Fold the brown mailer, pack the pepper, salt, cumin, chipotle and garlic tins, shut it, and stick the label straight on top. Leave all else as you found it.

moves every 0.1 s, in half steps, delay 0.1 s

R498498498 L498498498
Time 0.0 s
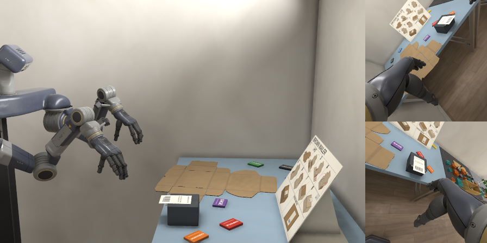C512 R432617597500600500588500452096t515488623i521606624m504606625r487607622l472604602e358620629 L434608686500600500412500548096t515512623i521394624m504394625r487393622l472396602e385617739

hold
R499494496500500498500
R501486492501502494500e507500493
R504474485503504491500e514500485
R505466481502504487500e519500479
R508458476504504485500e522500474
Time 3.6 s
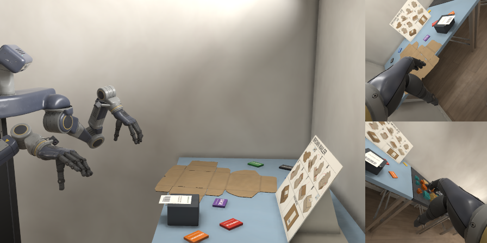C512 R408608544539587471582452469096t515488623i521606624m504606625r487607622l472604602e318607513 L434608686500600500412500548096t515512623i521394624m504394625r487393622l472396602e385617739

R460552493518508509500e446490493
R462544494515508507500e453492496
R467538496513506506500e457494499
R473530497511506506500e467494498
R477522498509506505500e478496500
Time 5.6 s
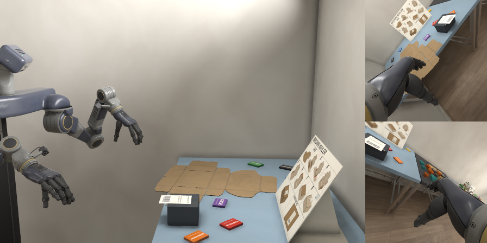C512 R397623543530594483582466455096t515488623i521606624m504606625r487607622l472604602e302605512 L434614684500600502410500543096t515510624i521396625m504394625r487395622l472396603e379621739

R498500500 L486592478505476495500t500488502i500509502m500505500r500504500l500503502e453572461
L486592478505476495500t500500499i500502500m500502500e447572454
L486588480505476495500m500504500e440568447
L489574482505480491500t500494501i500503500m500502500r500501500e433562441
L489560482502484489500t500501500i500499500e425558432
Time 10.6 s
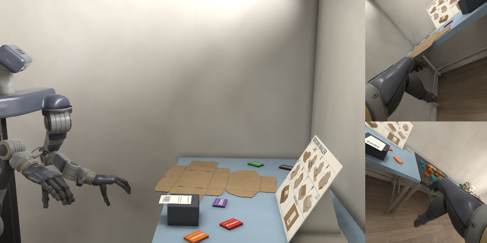C512 R397623543530594483582466455096t515488623i521606624m504606625r487607622l472604602e327653562 L426668663547588506413547487090t515506624i521401625m504401626r488400622l472400605e334636723

B506511511
B511522522
B516534533
B521543542
B524550548
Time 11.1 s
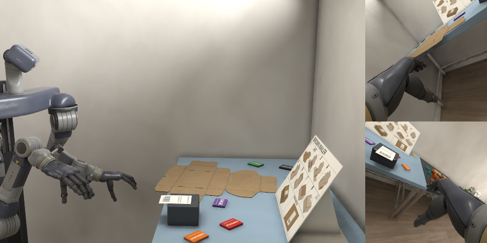C512 R418623560532594487586466463096t515488623i521606624m504606625r487607622l472604602e347653572 L435668682546588511415548478090t515506624i521401625m504401626r488400622l472400605e339636733

B525555553
B526557556
B526557556
B526555554
B524551550
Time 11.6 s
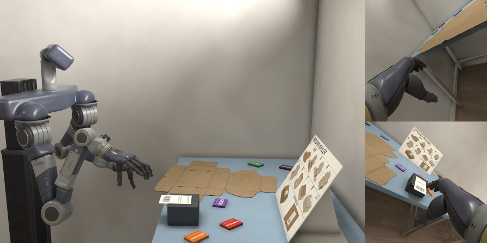C512 R458623604533594493592466482096t515488623i521606624m504606625r487607622l472604602e386653601 L450668727543588520421547461090t515506624i521401625m504401626r488400622l472400605e345636757

B521544543
B517536535
B512526526
B507514515
hold
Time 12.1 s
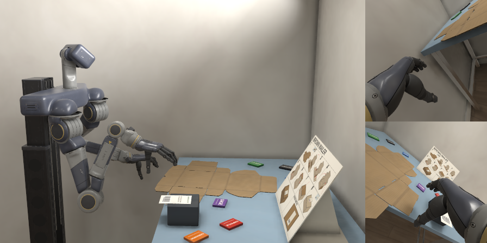C512 R477623634534594497594466493096t515488623i521606624m504606625r487607622l472604602e406653621 L454669755540588524426547452090t515506624i521401625m504401626r488400622l472400605e346636771

hold
hold
hold
hold
hold
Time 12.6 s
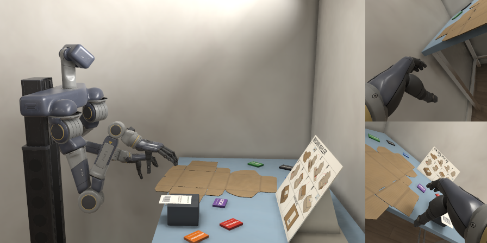C512 R477623632534594497594466493096t515488623i521606624m504606625r487607622l472604602e406653621 L454668754540588525426547452090t515506624i521401625m504401626r488400622l472400605e346636770

hold
hold
R511506502499502504500t500502501i500498501m500498500r500498500l500498501 L518468475501504504500
R525512506497504509500t500506502i500497501r500495500l500497502 L538438451501508508500
R534514506496504511500t500502501m500497500r500497500l500499501 L547428441501510508500
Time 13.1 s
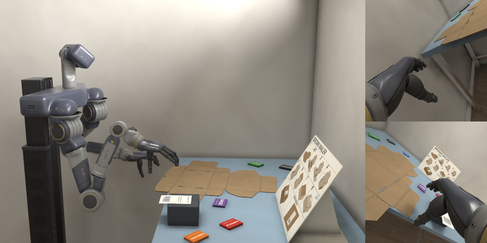C512 R480624633531595496595469492096t515490624i521604625m504605625r488604622l472603603e408652621 L458662749539589524424545454090t515506624i521401625m504401626r488400622l472400605e353643767

R533514504496504513500t500507502i500493502m500496501r500496500l500497502 L547430441503510508500
R529514505496504513500t500516503i500489502m500494500 L545428442503510508500
R529514505496506511500t500502500i500498500m500500499 L545430444502512510500
R530514507495506509500t500509501i500497500m500498500 L553440454502514512500
R530514507496504511500t500493498i500504499m500499500 L566456468504516513500
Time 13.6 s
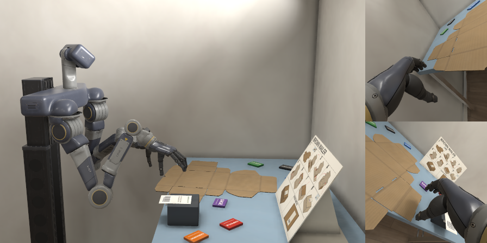C512 R488629635520598491597479488083t515500626i521596626m504601625r488600622l472600605e416648620 L472644734533592522415539464090t515506624i521401625m504401626r488400622l472400605e382658744

R532514507496504511500t500502500i500499500m500496500 L581474488505520517500
R532514507496504511500t500493498i500503499m500499500 L592488506505524519500
R530514507496504511500t500495499m500501500 L600496517503528520500
R530514507496504511500 L603500519504528522500
R530514507496504511500 L603500519506526521500
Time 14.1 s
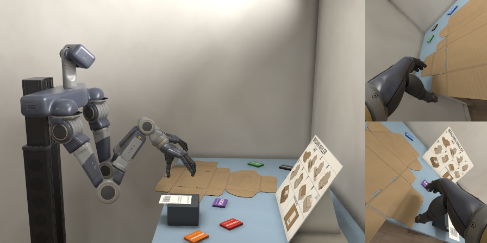C512 R497633636508599487598490485089t515495624i521599625m504599625r488600622l472600605e424644621 L497641734519596520403522486090t515506624i521401625m504401626r488400622l472400605e411655727

R529514505496506511500 L600500517506526521500
R531514505496506511500 L600500517504528522500
R532514507498504511500 L600502517503528520500e595440496
R530514507498504511500 L600502517505526519500
R530516507496504511500 L596506514505526519500
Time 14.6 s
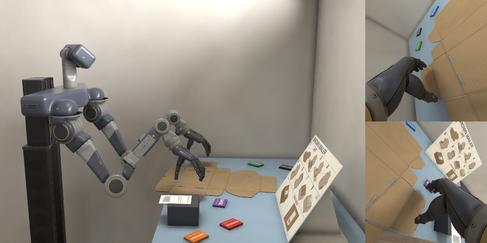C512 R506638637496599483598501480090t515494624i521599625m504599625r488600622l472600605e431638622 L524641738503598521401501512090t515506624i521401625m504401626r488400622l472400605e438639725

R529516505495504509500 L577518513505520515500
R527516505495504509500 L554532509504514511500
R521526504497504509500 L527548505
R515536504499502506500 L507558503
R506550501 L496546501500500498500
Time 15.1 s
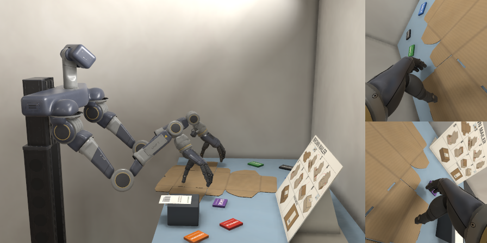C512 R513645639487597481597509477090t515494624i521599625m504599625r488600622l472600605e436635625 L537650740497597524403491523090t515506624i521401625m504401626r488400622l472400605e446632728

R500556500 L496526499
R498542500 L498516498
R498522500 L498514498
R500514500
R500514500
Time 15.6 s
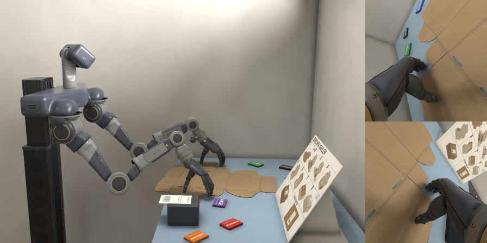C512 R513654639487597481597508477090t515494624i521598625m504599625r488600622l472600605e432638625 L537654740499597524403493523090t515506624i520401625m504401626r488400622l472400605e444634728

hold
Ri501502500 Li501500500
L500510500
Ri502502500 Li502500500
R498510498 L496510501
R489506504i502503499 L487506496
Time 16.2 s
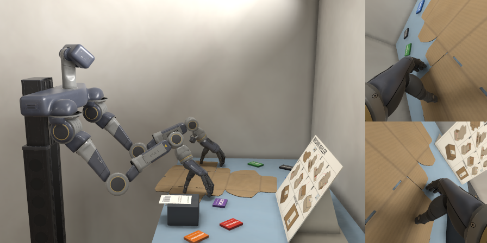C512 R513654639489597480597506477090t515494624i520598626m504599625r488600622l472600605e431639625 L537654740499597524403494523090t515506624i521401625m504401626r488400622l472400605e444634728

R479504508 L478502492
R470500503501496504500 L470498489
R460496491499490504500i502497501e479514483 L460496491501498504500i502502501
R453496476498480502500 L441498490500492502500i501503501
R455492465500476502500i501496501 L429498486500486502500
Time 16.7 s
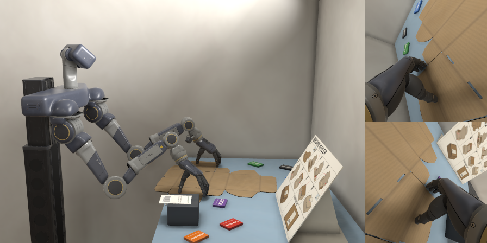C512 R505654637489597479599508485091t515494624i522602625m504599625r488600622l472600605e426643622 L528654738497597524402492521091t515506624i522400625m504401626r488400622l472400605e438639727

R487466470504484501500 L422498485500484502500
R525442481508496499500i499499500 L425500487500486502500
R564452497517506491500 L437502489500488502500i499500500
R589478509528510487500 L454496492500492502500
R597492512532510484500 L477468494
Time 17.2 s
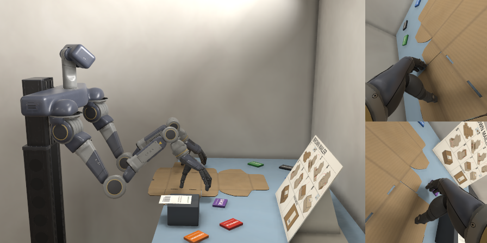C512 R515645634495599491599504489090t515494624i521599625m504599625r488600622l472599605e432638621 L510653734494597523401492509091t515506624i521400625m504401626r488400622l472400605e427647725

R599494511532510484500 L492444491498500500500
R600494513533510482500 L481454463493504495500
R600496513533510482500 L462484432490508492500
R599496511531510482500 L449500415488510492500
R600494513531512482500 L447502414488510492500
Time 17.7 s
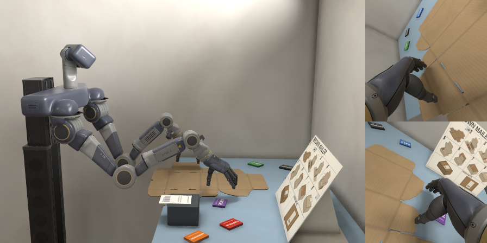C512 R543644638509597521598495480090t515494624i521599625m504599625r488600622l472599605e442627624 L503646721500599517401498514090t515506624i521401625m504401626r488400622l472400605e424648722

R598496514533512482500 L447502416488508492500
R592498515531510482500 L449502417488508492500
R558498508518506489500 L449502417488510492500
L447502416488510492500
L447502414488508492500
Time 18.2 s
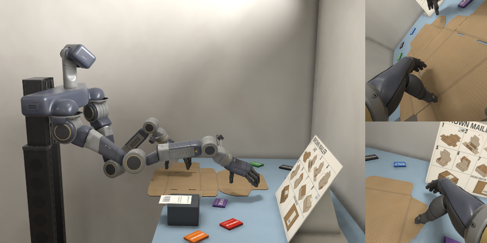C512 R563643641521589540596490472090t515494624i521599625m504599625r488600622l472599605e449615627 L490646698509599506403508522090t515506624i521401625m504401626r488400622l472400605e411653722

R496500501500502498500 L447502414488508492500
R498500500 L449502415488510490500
L452502419488510492500
L467502449491506495500e480504499
L487500482
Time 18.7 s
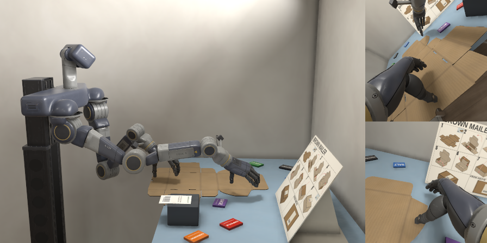C512 R562643641522589539595490471090t515494624i521599625m504599625r488600622l472599605e449615627 L477647677517598496406517528090t515506624i521401625m504401626r488400622l472400605e403656723

hold
hold
hold
hold
R496496503
hold
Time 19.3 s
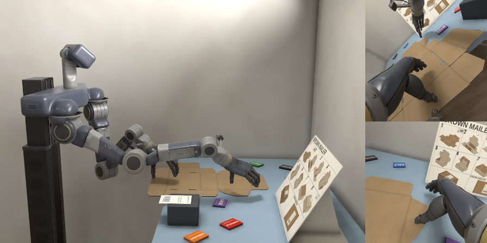C512 R563643641522589539595489471090t515494624i521599625m504599625r488600622l472599605e449615627 L477647676517599495406517528090t515506624i521401625m504401626r488400622l472400605e403656723

hold
hold
Rt503502501i500502500
Rt530520501i501514495m500508500r500502500
R496498501t554548489i503526488m500521497r499514497l498504498
Rt552572469i504533480m500542485r497524492l494511493
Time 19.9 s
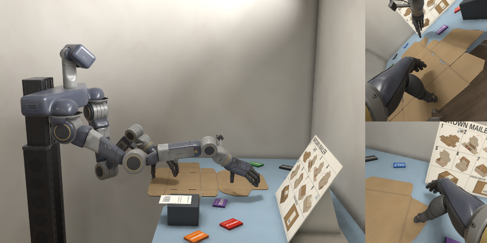C512 R562643641522589539595489471087t535505626i522608622m504605625r488602622l472600605e449616627 L477647676517599495406517528090t515506624i521401625m504401626r488400622l472400605e403656723

Rt519581455i504527480m500538483r496532484l491518487
Rt489563461m500528482r496530479l491517485
Rt478536478m500512489
Rt490510495i500502497m500503497r499504497
Rt497502499i499487508m501492506r500495505l499503496
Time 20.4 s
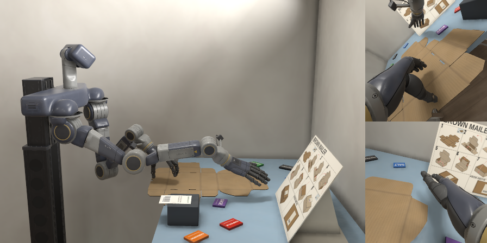C512 R562643641522589539595489471030t561601575i526641600m504651604r483643599l461619590e449616627 L477647676517599495406517528090t515506624i521401625m504401626r488400622l472400605e403656723

Rt502498502i498462513m501468516r502479513l501496503
Rt504496503i497451507m501449511r503457512l504476509
Rt504495503i498461497m500452500r503449502l506459505
Rt504496503i499478492m500467492r502461493l505460496
Rt501498501r501483494
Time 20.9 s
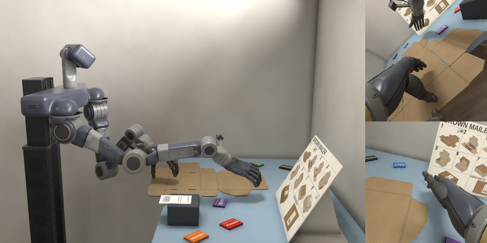C512 R562643641522589539595490471000t564597579i523587608m505594615r486590612l467584599e449616627 L477647676517599495406517528090t515506624i521401625m504401626r488400622l472400605e403656723

Ri500496498r501494496
Rl501497497
R500510502 L502506500
R505534505500498500500 L512520498
R512554508 L516530499500500498500
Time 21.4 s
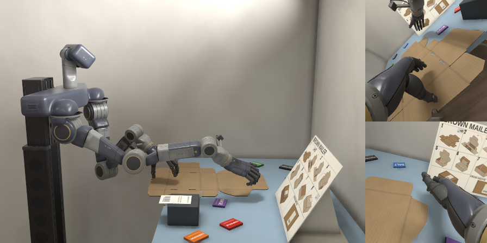C512 R563645641522589539595490471000t564596580i523580605m505585611r487579606l468569591e449615628 L478648676517598495406517528090t515506624i521401625m504401626r488400622l472400605e402656724

R514560508500498498500 L508526501499498492500
R510546508500498498500 L498520502496498489500
R501522504 L494514503496498487500
L494512503496498489500
R496498501500500500500 L496506501499498492500
